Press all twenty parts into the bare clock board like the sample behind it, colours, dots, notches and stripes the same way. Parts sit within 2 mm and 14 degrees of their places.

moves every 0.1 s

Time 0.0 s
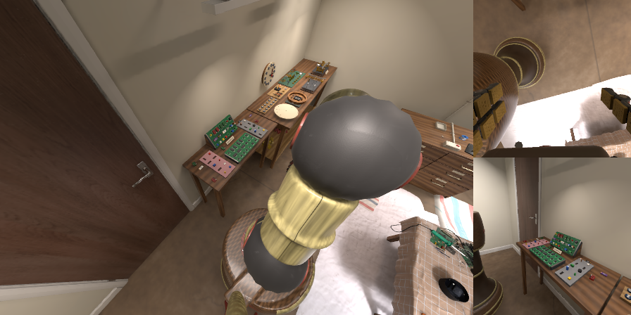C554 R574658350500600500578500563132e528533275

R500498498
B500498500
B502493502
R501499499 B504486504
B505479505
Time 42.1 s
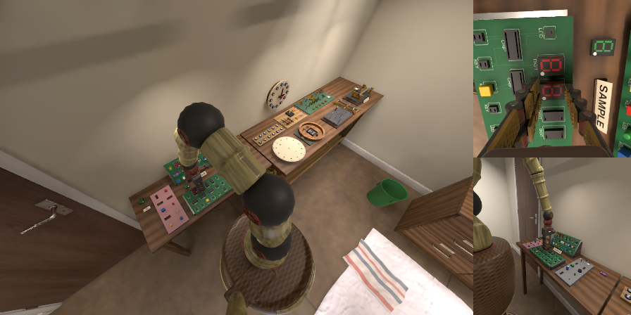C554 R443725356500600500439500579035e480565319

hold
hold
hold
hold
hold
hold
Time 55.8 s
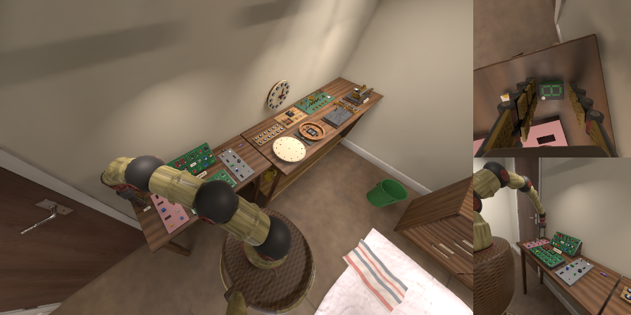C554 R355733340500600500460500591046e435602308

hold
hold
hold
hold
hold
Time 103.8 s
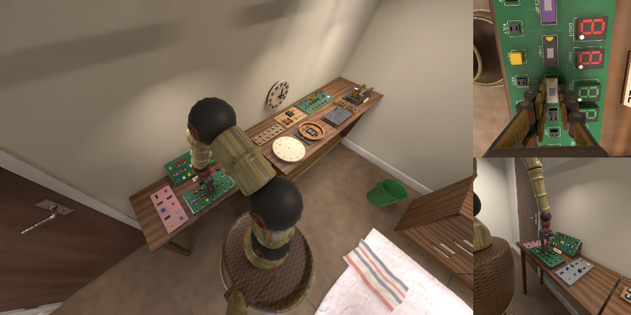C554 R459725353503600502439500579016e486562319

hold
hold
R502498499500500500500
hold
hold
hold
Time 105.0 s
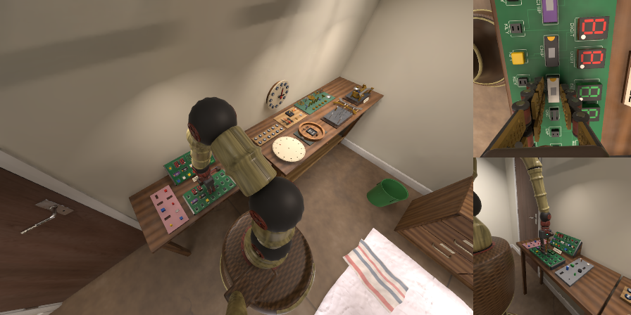C554 R460725353503600502439500579023e487561318

hold
hold
hold
R501495500
R500492499500501500500
R494490493501505500500
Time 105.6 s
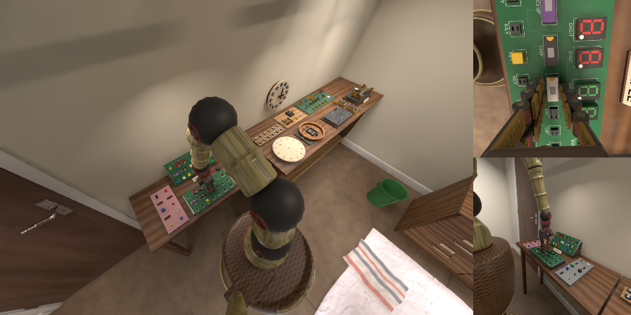C554 R459724353503600502439500579023e487560317

R486490486501510501503
R476491476500517501503
R468495468500525501503
R463497463500532501503
R461498461499536502503
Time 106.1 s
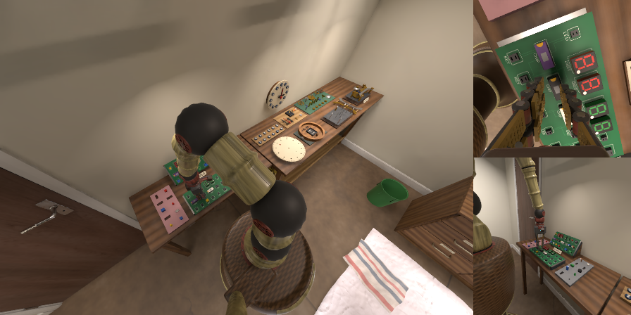C554 R446721340503600503472498596025e481559308

R461499461499539502500
R461499461499541502500
R461499461499541503500
R461498461499540503500
R463499462499537502500
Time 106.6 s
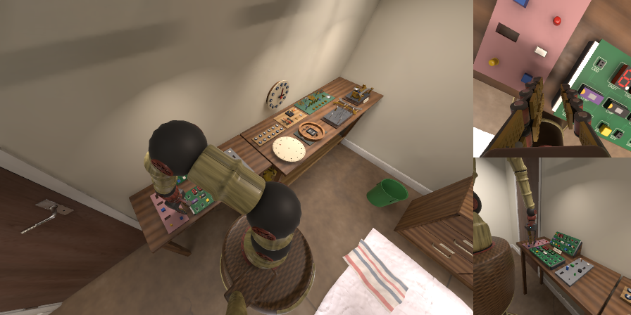C554 R427721322501600502535498594026e471561297

R464500464499533502500
R469502469499526502500
R475503475498520501500
R483505482498514501500
R490507489499509501500
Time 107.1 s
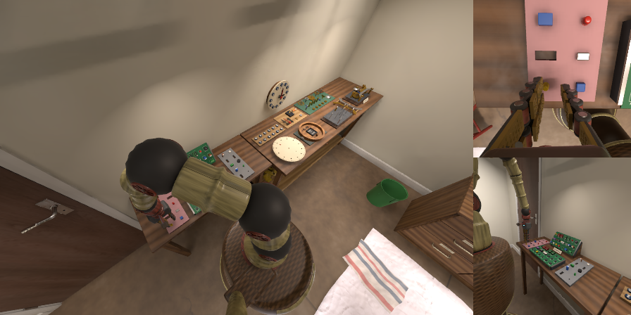C554 R410723306501600500577499564026e463565290

R496504495
hold
hold
hold
R501502500
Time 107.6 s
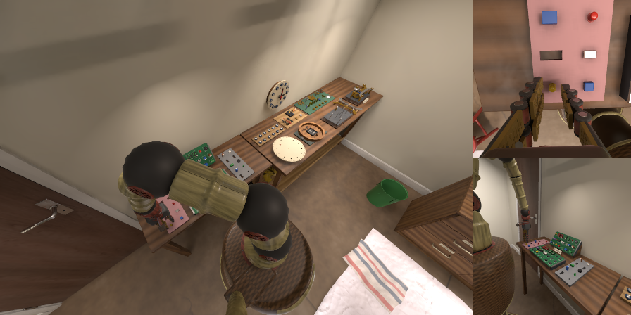C554 R409724305500600500579500562026e461566290

R501506501
R502509501
R501510500
R501509500
R501506500
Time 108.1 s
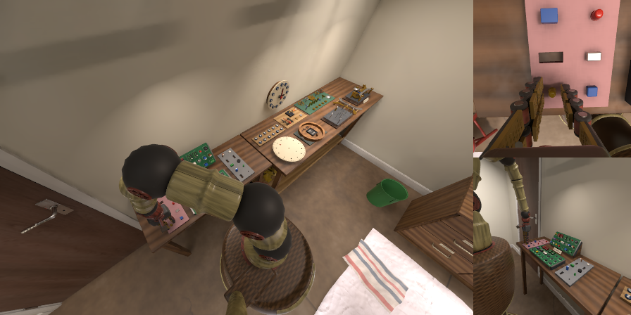C554 R409729305500600500579500562026e459569291

R502503500
hold
hold
R501498500500501500474
hold
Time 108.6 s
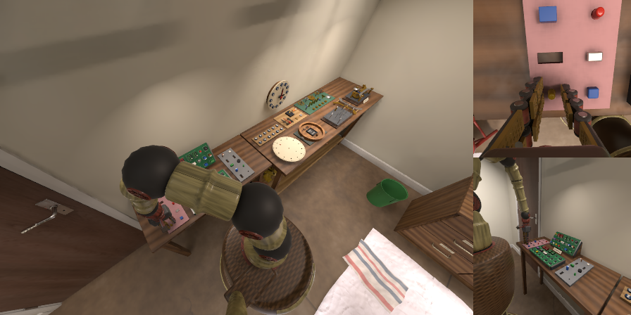C554 R409731305500600500579500561026e458570291

hold
hold
hold
hold
hold
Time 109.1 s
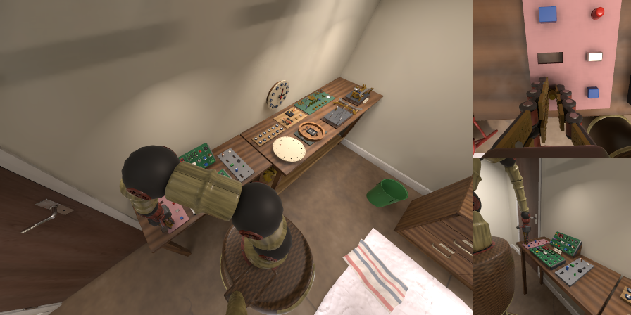C554 R409731305500600500579500561010e458570291

hold
hold
hold
hold
hold
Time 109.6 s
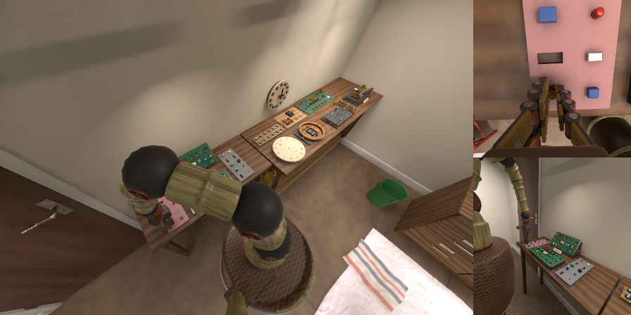C554 R409731305500600500579500561009e458570291

R501494500
R501488500
R503480503
R506476509
R509477519
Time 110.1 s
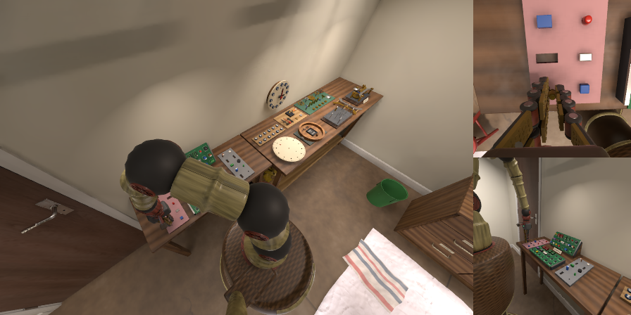C554 R410723308500600500579500561009e462565291

R513481529
R517488540
R520493547
R523497551
R522498552
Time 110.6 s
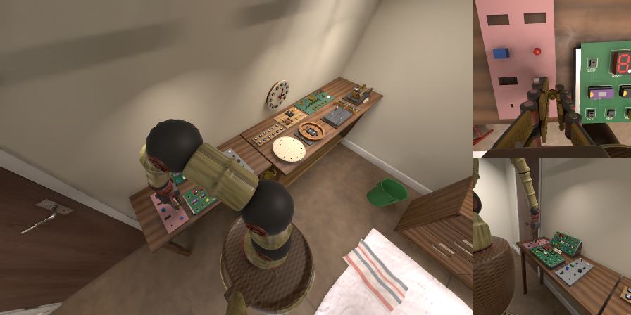C554 R418719327500600499579501561009e470562301

R521501547
R518503540
R513506527
R508508515
R504506506
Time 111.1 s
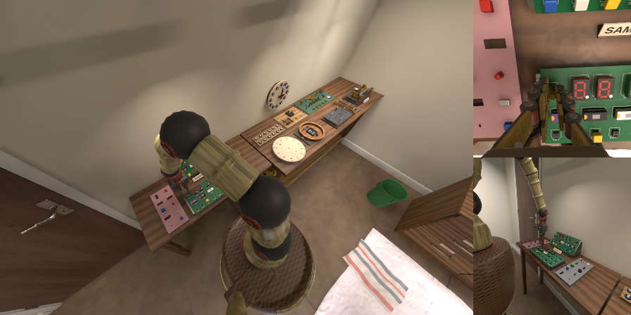C554 R426722345500600499579500561009e472565311

hold
hold
hold
R501500499
R501502499
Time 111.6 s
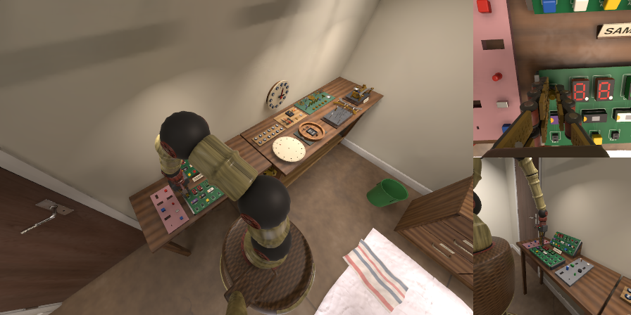C554 R425723345500600500579500561009e472565311

R501503500
R501503500
R502504500
R502507500
R502510500
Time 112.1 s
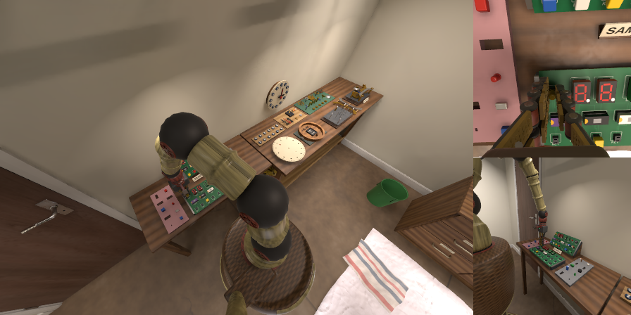C554 R425724346500600500579500561009e470567313

R501512500
hold
hold
R502505500
R502502500
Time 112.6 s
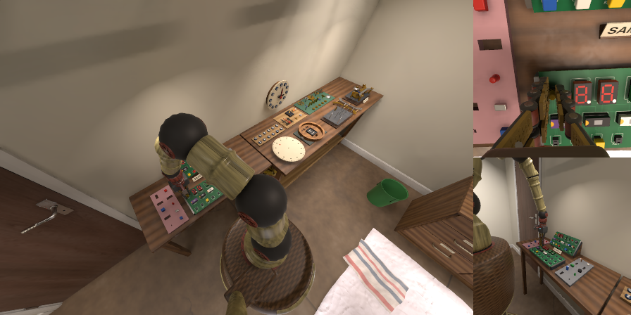C554 R425725346501600499579500561009e469568314

R502500500
R502499500
hold
hold
R502499500501500501510
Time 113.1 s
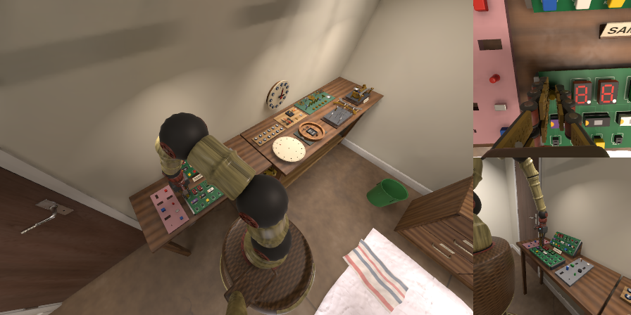C554 R426725345500600500579500561009e470567313

hold
hold
hold
hold
R501498499
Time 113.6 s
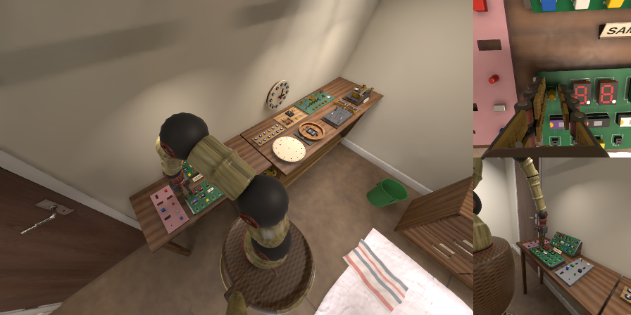C554 R426725345500600500579500561019e471567312

hold
hold
hold
R501491500
R500483500
R497478499
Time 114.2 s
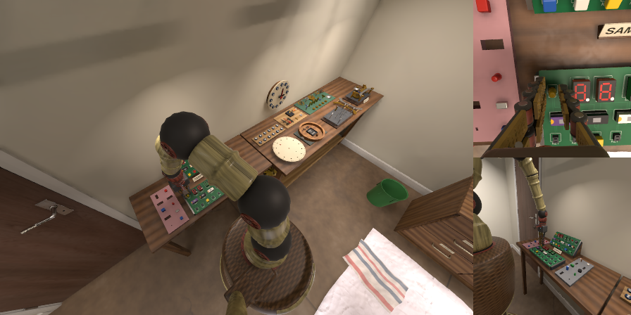C554 R426723345500600500579500561019e472565311

R494479496500500500506
R486483492
R478488489
R472493486
R470497485
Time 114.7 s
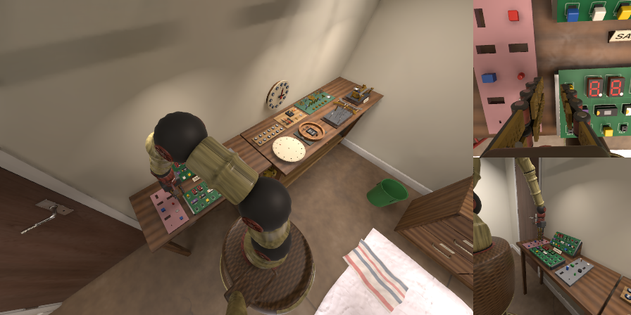C554 R418715342500600501579500561025e470563307

R473503486
R478507489
R484512492
R489515494
R494515496
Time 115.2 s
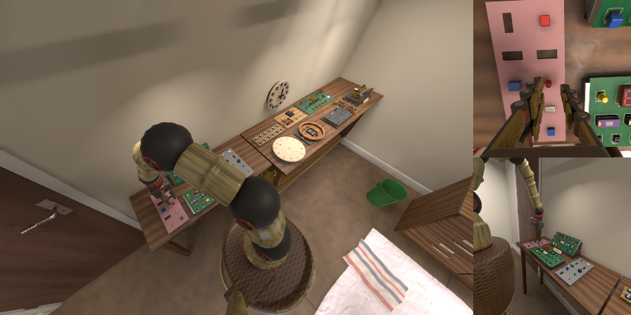C554 R405721336500600500579499561025e462568305

R497512498
R500506499
hold
R502499500
hold
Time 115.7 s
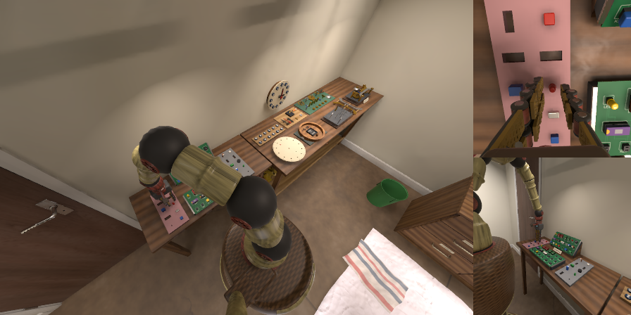C554 R404724335500600500579500561025e460571306

hold
hold
R502501499
R502505499
R502509499
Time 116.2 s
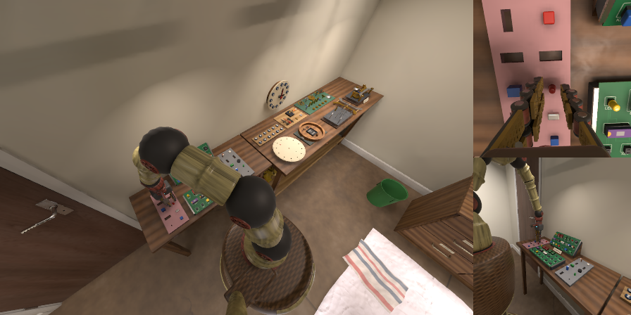C554 R404726335500600500579500561025e460572306

R501510500
R501509500
R501506500
R501503500
R501500500
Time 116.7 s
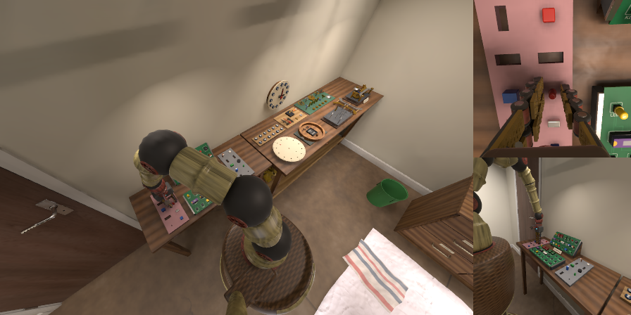C554 R404731335500600500579500561025e458575307

R501499500
R502499500500500500475
hold
R501498500
hold
hold
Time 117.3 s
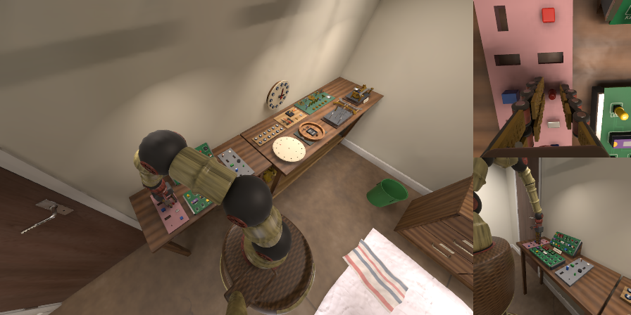C554 R404731335500600500579500561021e457575307

hold
hold
hold
hold
hold
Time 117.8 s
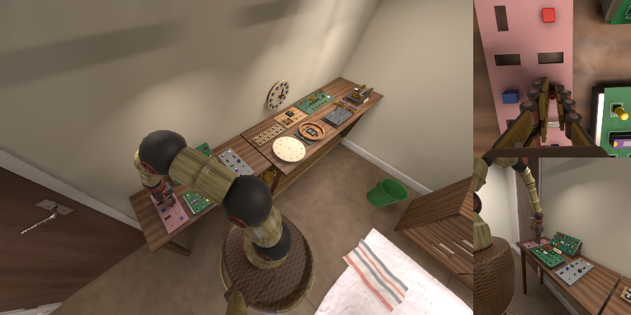C554 R404731335500600500579500561010e457575307

hold
hold
hold
hold
R501493500
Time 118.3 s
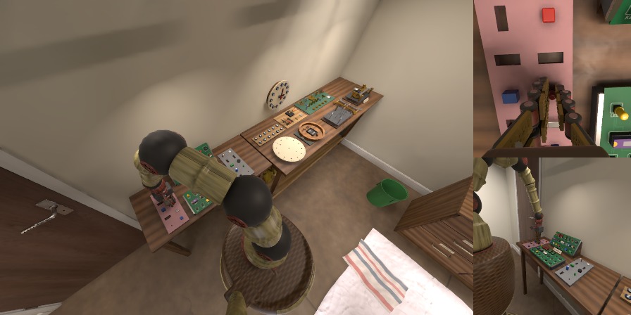C554 R404731335500600500579500561009e457575307

R502487500
R504479502
R509474504
R518472511
R529476519
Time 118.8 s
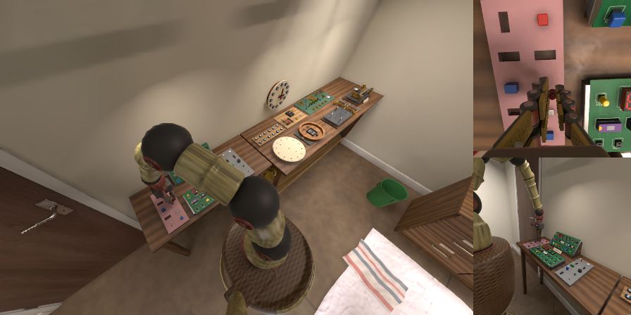C554 R408721337499600501579500561009e464568306

R538484526
R543491529
R546497530
R547499531
R547499531
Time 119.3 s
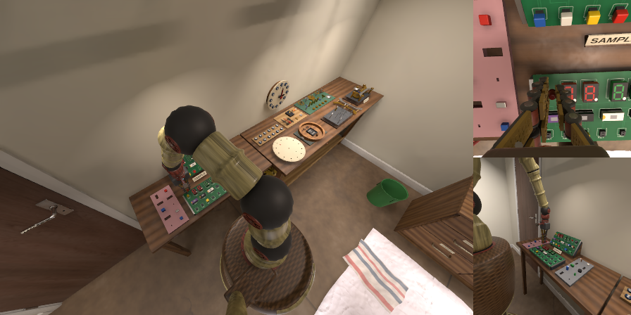C554 R426717350499600500579501561009e476562313

R546498531
R547498531
R546499531
R546500531
R546501530
